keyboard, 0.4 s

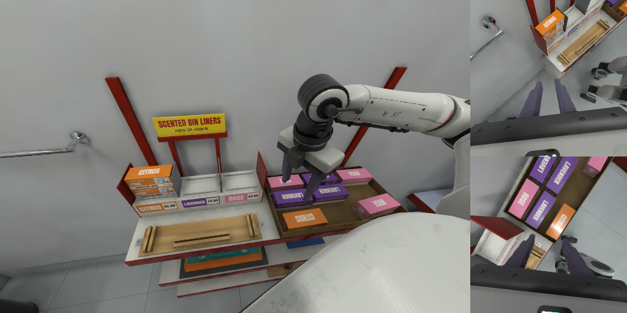R 172 354 275, 12 99 7, 54 -1 -84, 65. L -449 210 98, 19 90 38, 90 0 -44, 30. Base. Head -30 41. Camera 564, 0 66 75, 100 0 0

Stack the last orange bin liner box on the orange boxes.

R> d50 f85 s6 e20
